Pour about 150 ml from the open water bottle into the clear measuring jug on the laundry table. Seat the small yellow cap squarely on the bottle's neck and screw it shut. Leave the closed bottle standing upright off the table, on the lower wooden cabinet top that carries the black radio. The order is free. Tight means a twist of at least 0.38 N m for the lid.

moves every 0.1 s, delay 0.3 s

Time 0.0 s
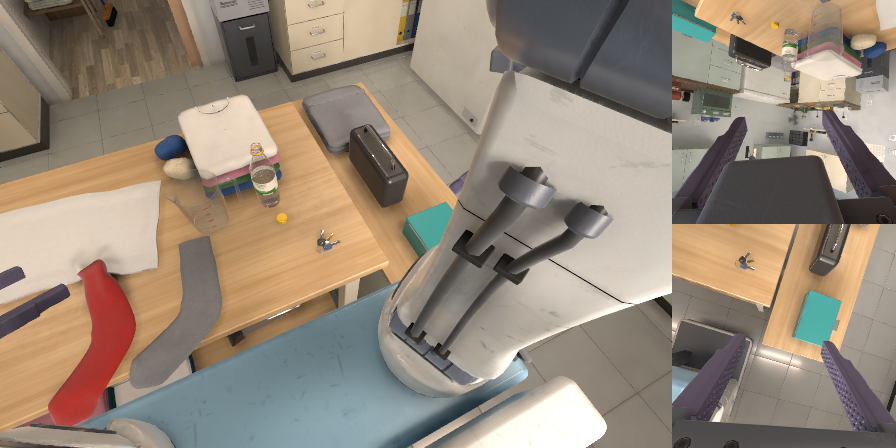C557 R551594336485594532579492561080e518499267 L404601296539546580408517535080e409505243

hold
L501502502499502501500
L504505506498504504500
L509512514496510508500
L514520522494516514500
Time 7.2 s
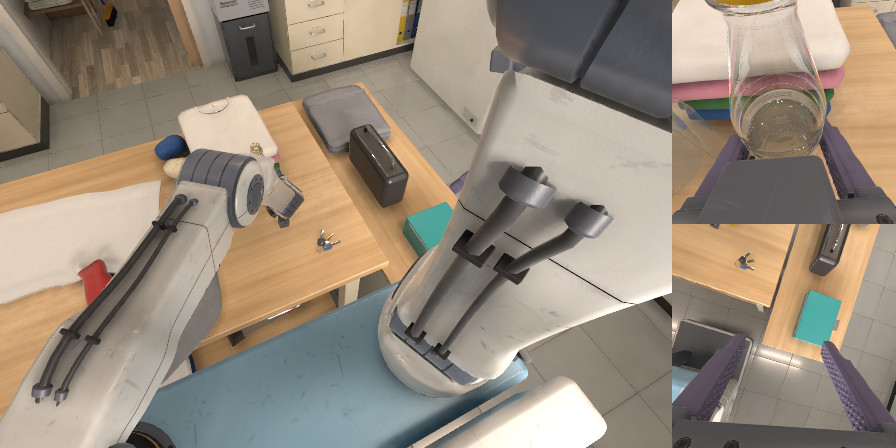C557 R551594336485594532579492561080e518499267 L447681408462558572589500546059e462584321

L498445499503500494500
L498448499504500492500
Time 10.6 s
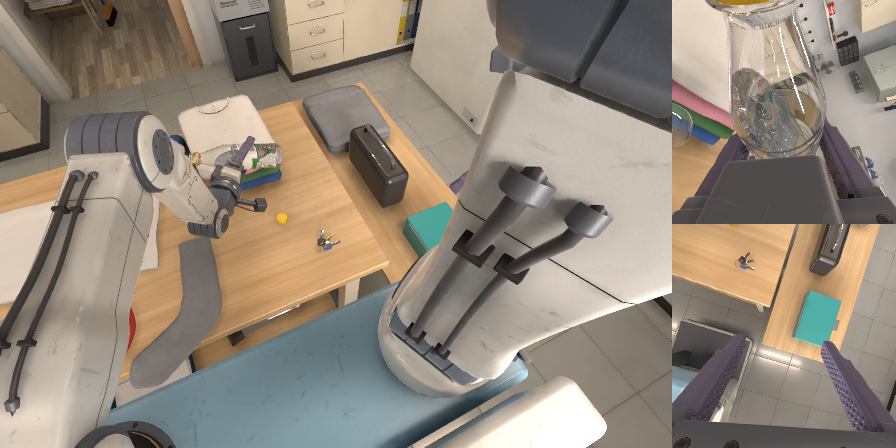C557 R551594336485594532579492561080e518499267 L445652407515518597529405513059e437571322

L501499500505500491500
L501498500504500492500
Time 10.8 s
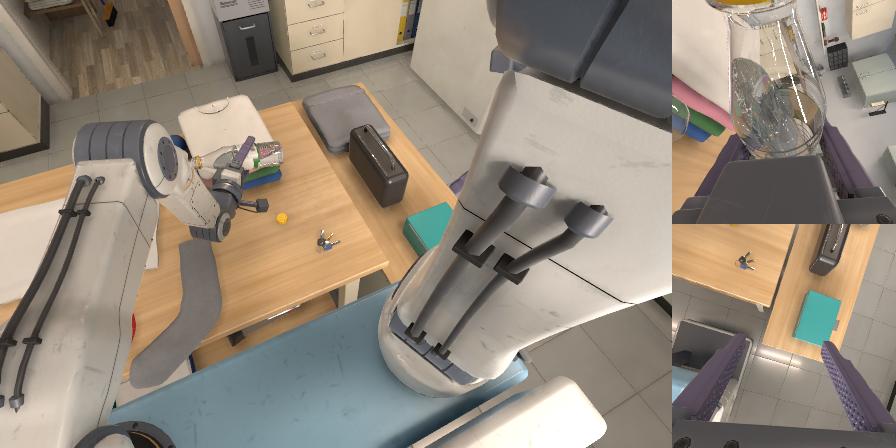C557 R551594336485594532579492561080e518499267 L446653408517513598521403510059e437574322

L500498500503500493500
L500497500503500493500
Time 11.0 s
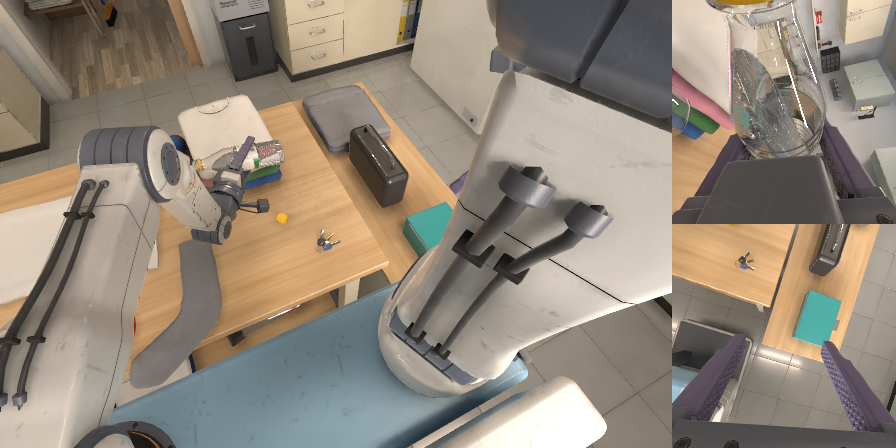C557 R551594336485594532579492561080e518499267 L446653408517510598515401507059e437576322

L499496500503500493500
L500496499503500493500
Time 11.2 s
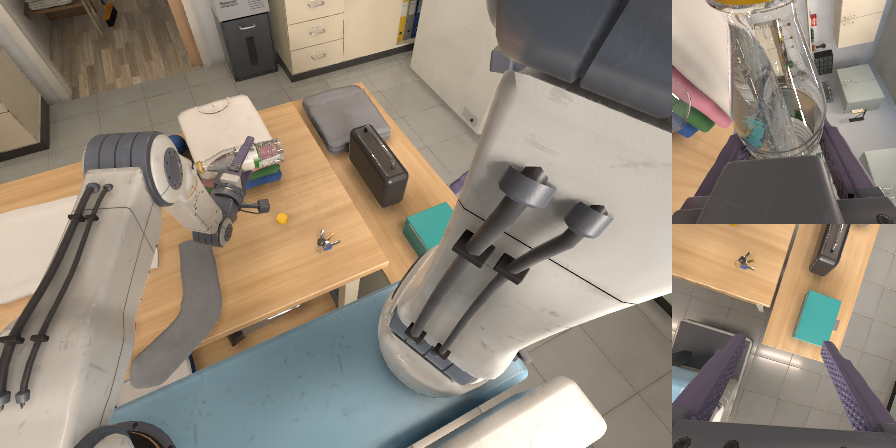C557 R551594336485594532579492561080e518499267 L446652408518506598511401505059e437578322

L500497499503500494500
L500497499503500494500
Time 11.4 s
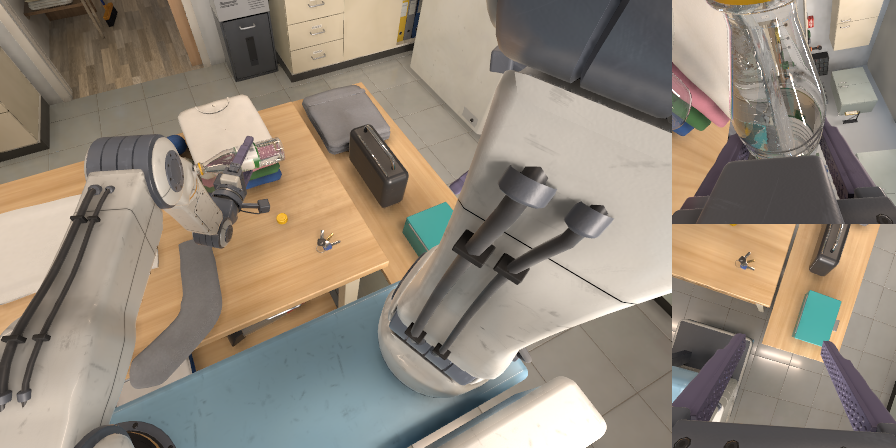C557 R551594336485594532579492561080e518499267 L446652408518504598507400503059e437580322

hold
L499498500502500497500
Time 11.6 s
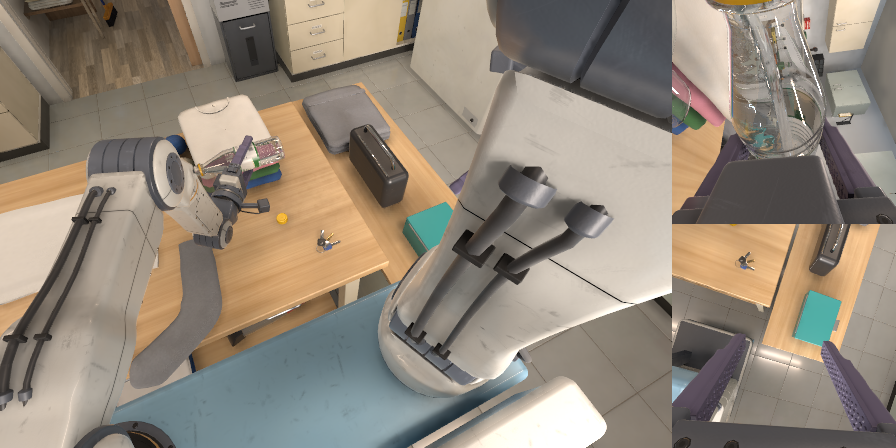C557 R551594336485594532579492561080e518499267 L446652408518502598503400501059e437580322

hold
L500499500
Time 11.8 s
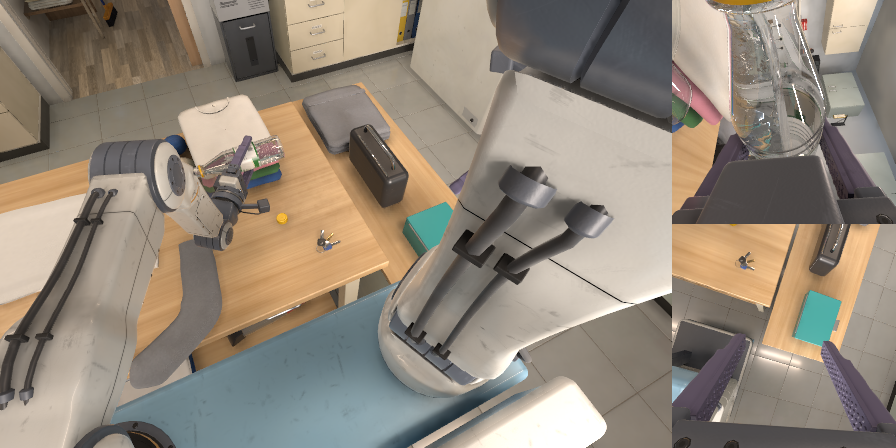C557 R551594336485594532579492561080e518499267 L446651408518500598500400500059e437582322

hold
hold
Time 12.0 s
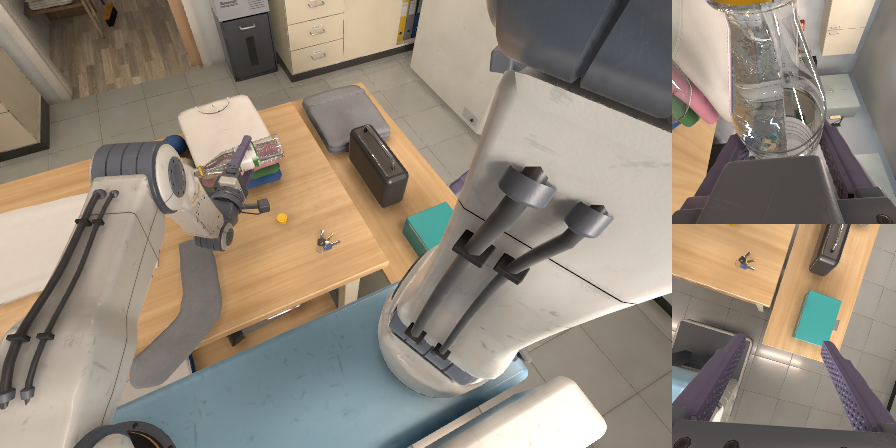C557 R551594336485594532579492561080e518499267 L446651408518498598498400499059e437582322

hold
hold
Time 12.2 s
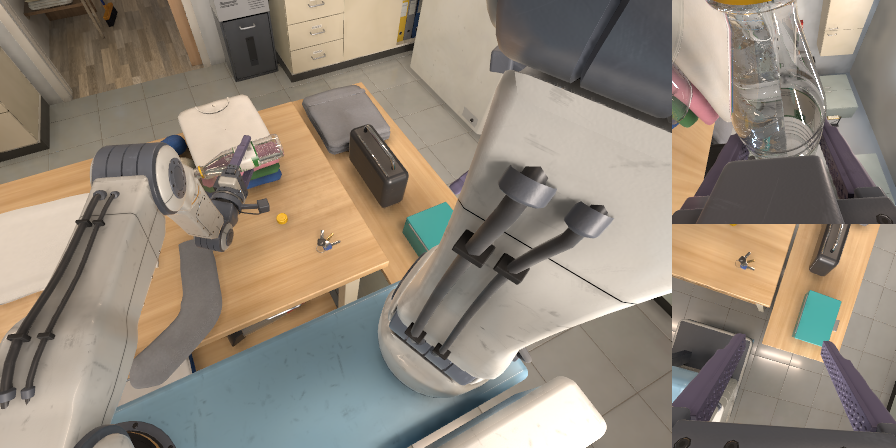C557 R551594336485594532579492561080e518499267 L446651408518497598497400498059e436583322

hold
hold
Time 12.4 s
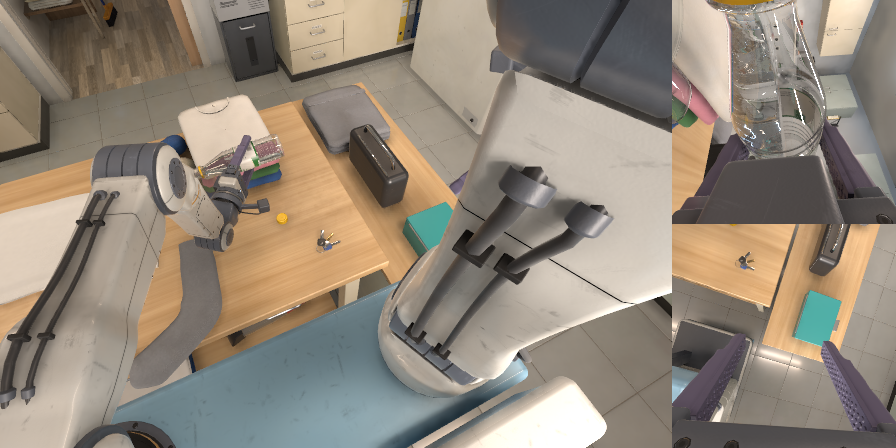C557 R551594336485594532579492561080e518499267 L446651408518497598497400498059e436583322

hold
hold
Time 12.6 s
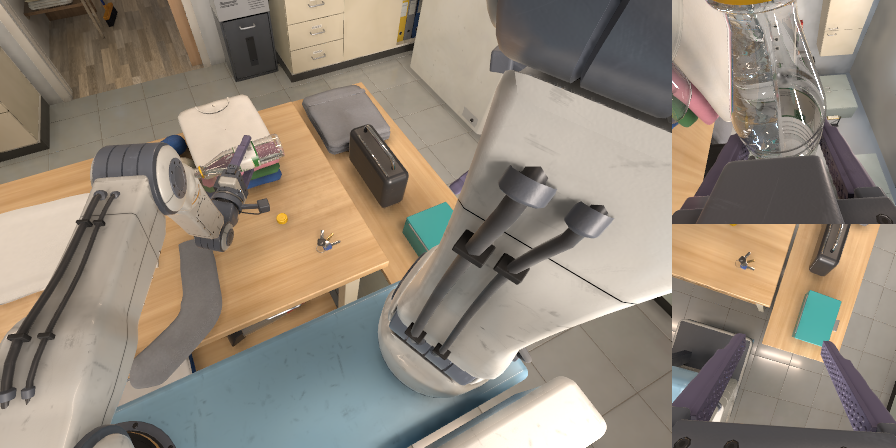C557 R551594336485594532579492561080e518499267 L446651408518497598497400498059e437583322

hold
hold
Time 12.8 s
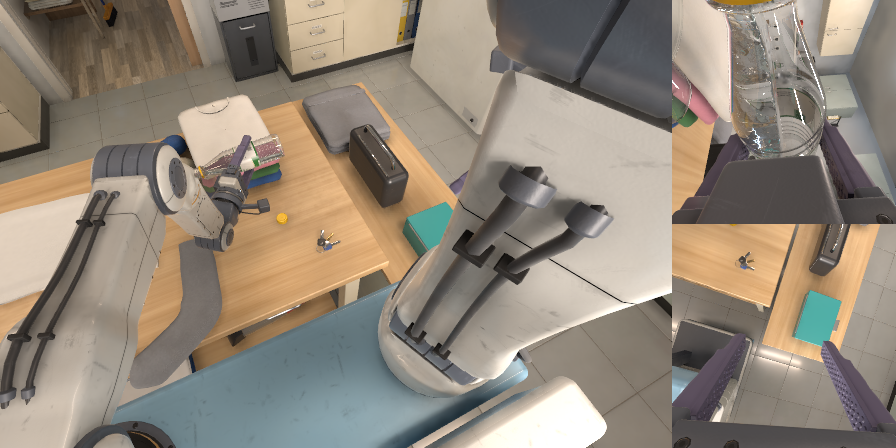C557 R551594336485594532579492561080e518499267 L446651408518497598497400498059e437583322

hold
hold
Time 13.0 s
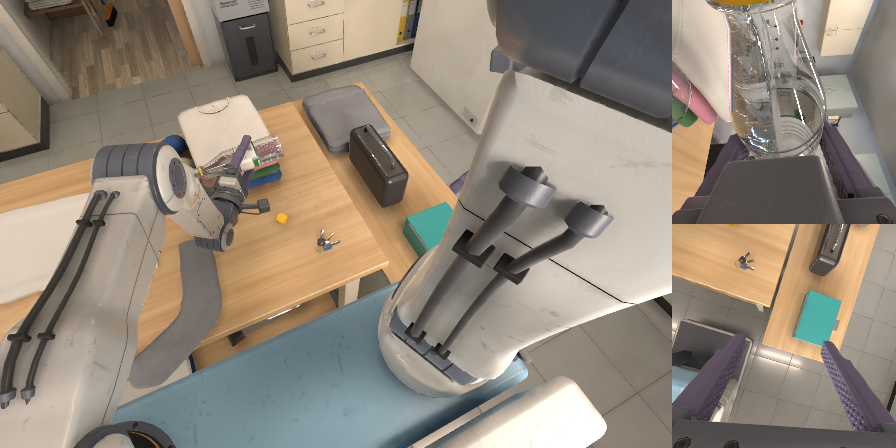C557 R551594336485594532579492561080e518499267 L446651408518497598497400498059e437583322

hold
hold
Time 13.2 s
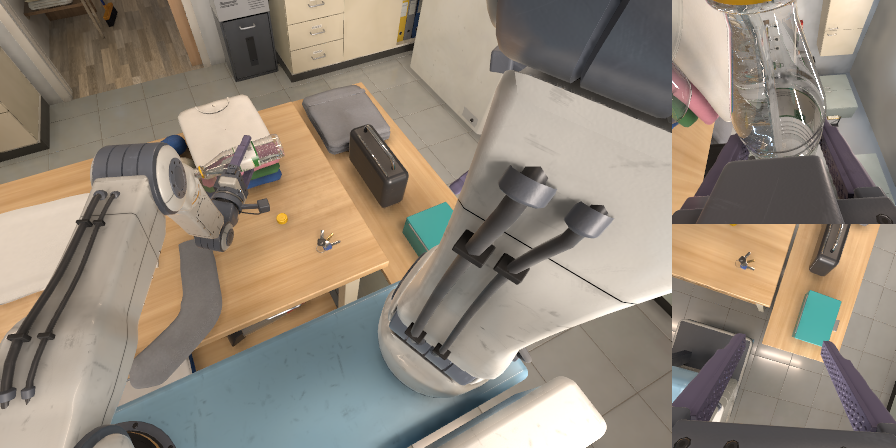C557 R551594336485594532579492561080e518499267 L446651408518497598497400498059e437583322

hold
hold
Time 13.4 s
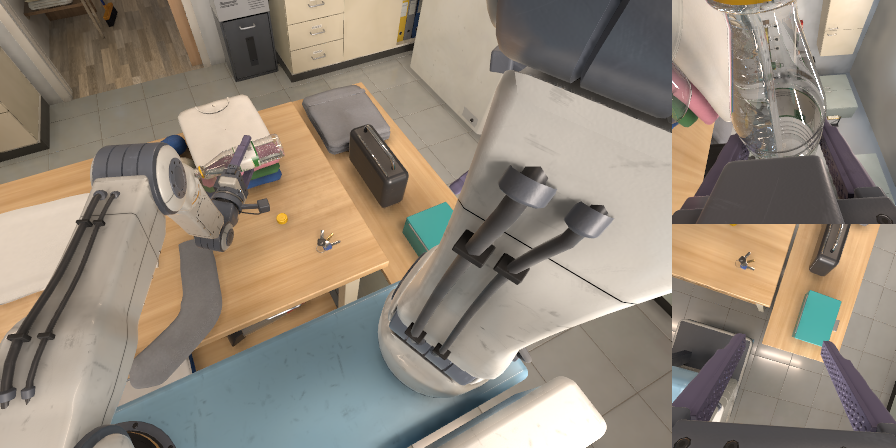C557 R551594336485594532579492561080e518499267 L446651408518497598497400498059e437583322

hold
hold
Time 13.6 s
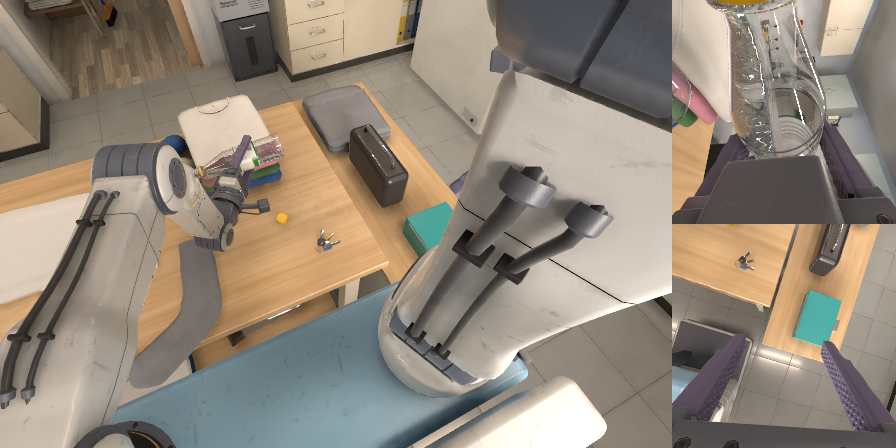C557 R551594336485594532579492561080e518499267 L446651408518497598497400498059e437583322

hold
hold
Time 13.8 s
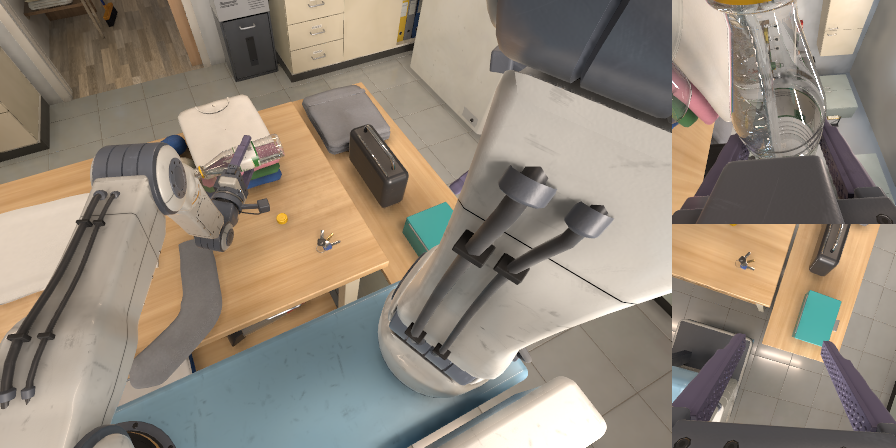C557 R551594336485594532579492561080e518499267 L446651408518497598497400498059e437583322

hold
hold
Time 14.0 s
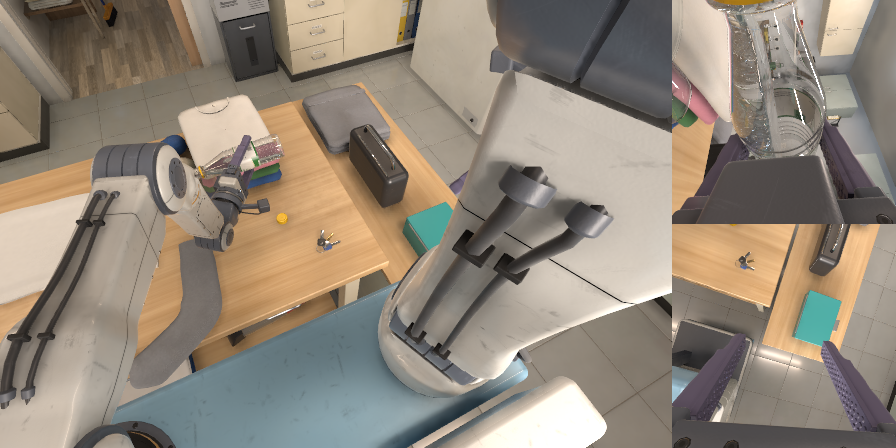C557 R551594336485594532579492561080e518499267 L446651408518497598497400498059e437583322

hold
hold
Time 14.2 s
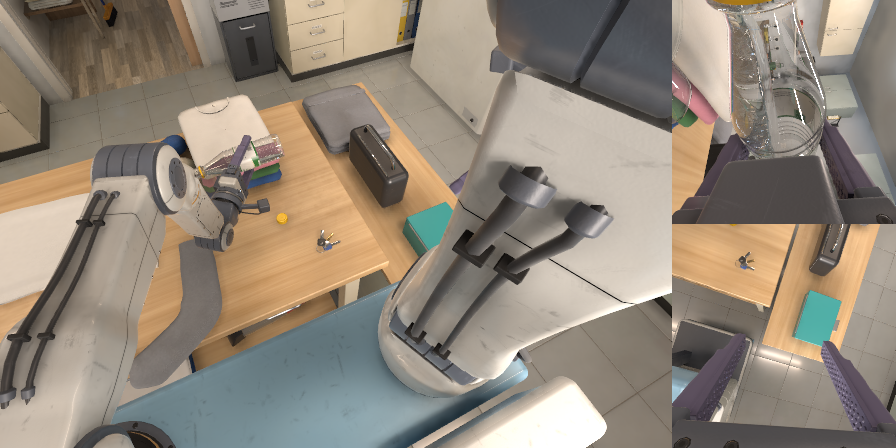C557 R551594336485594532579492561080e518499267 L446651408518497598497400498059e437583322

hold
hold
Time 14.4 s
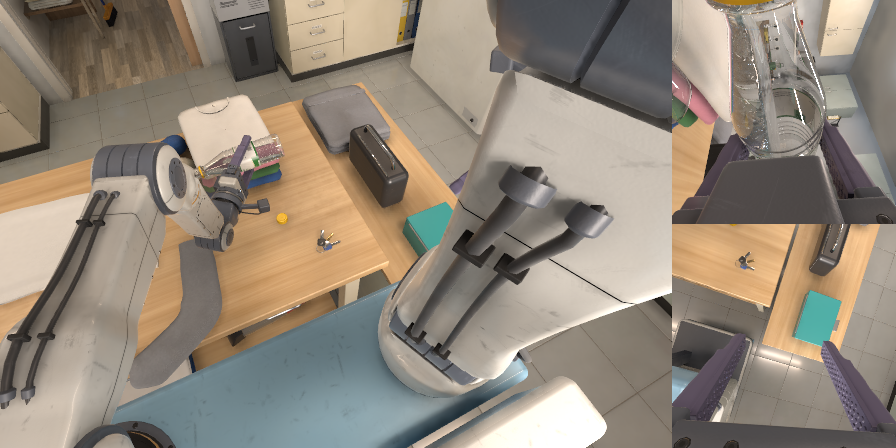C557 R551594336485594532579492561080e518499267 L446651408518497598497400498059e437583322

hold
hold
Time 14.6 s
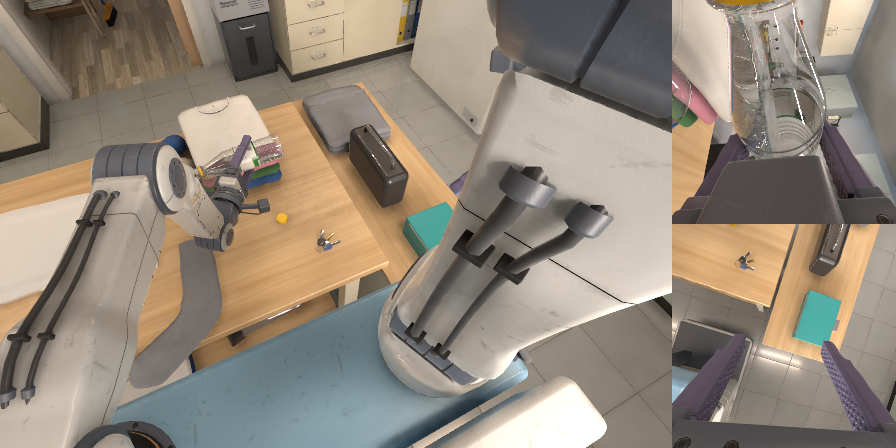C557 R551594336485594532579492561080e518499267 L446651408518497598497400498059e437582322

hold
hold
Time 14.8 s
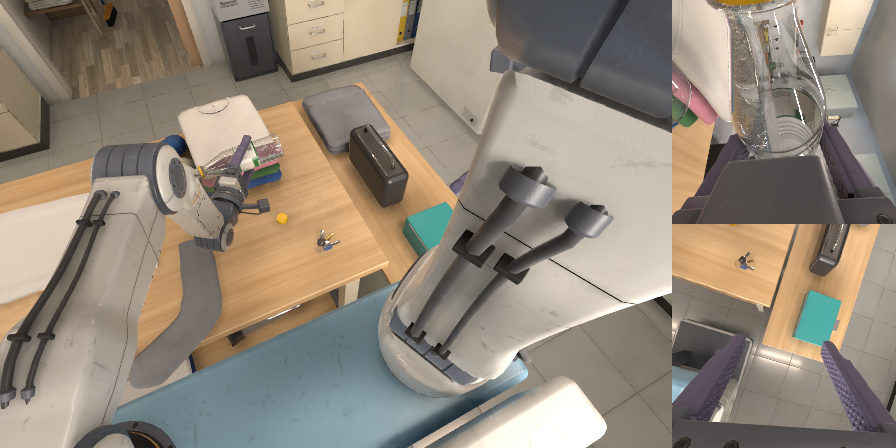C557 R551594336485594532579492561080e518499267 L446651408518497598497400498059e437582322

R500500500500499500500
R497502502500495500500 L500501500499501501500
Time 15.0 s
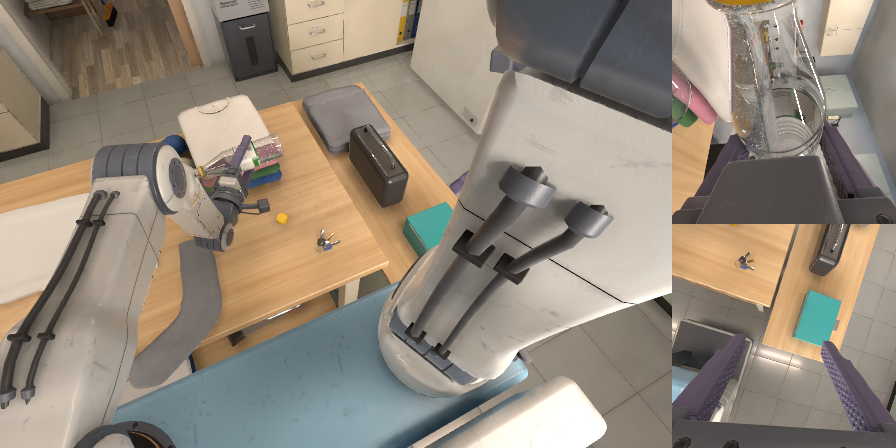C557 R551594336485594532579492561080e518499267 L446651408518497598497400498059e437582322

R494505504499490500500 L500501500497501504500
R488511508499479499500 L500502500495501509500
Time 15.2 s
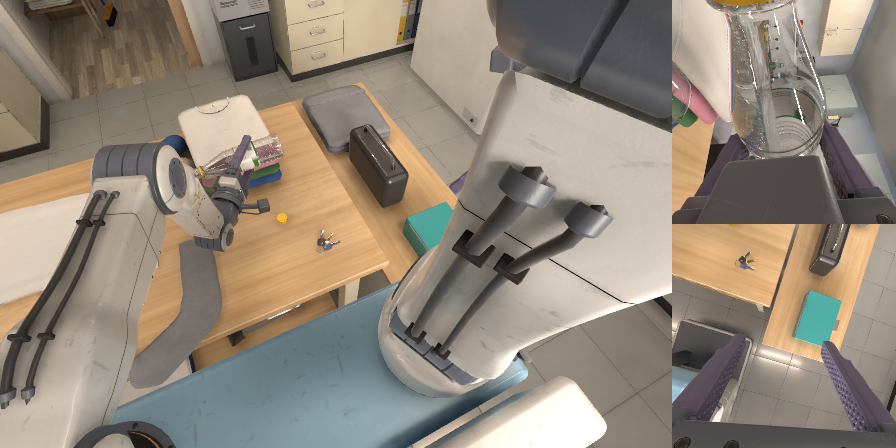C557 R551594336485594532579492561080e518499267 L446651408518497598497400498059e437582322

R483516511499468498500 L500503500494500513500
R477522514500457498500 L499503500492500517500
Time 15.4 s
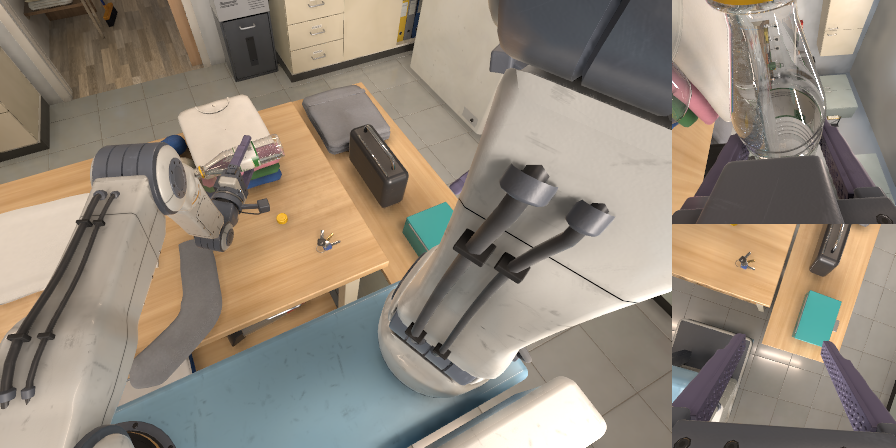C557 R550595336485594532578492562080e518499268 L446651408518498598497400498059e436582322

R473525516501449498500 L498502499491500519500
R470528516502445499500 L496500499490500521500
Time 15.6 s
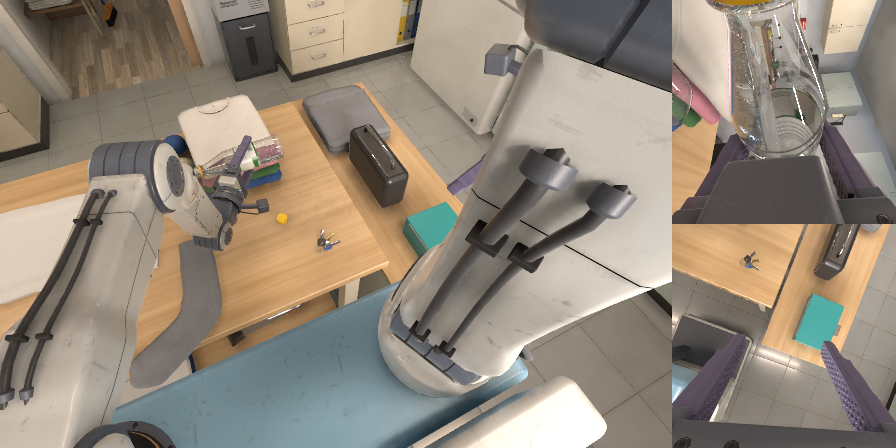C557 R549596337483594530573492568080e520498269 L446651408519501598501400500059e436581322

R469528516503443499500 L495500498490500522500
R469529516504442499500 L494500497490500522500
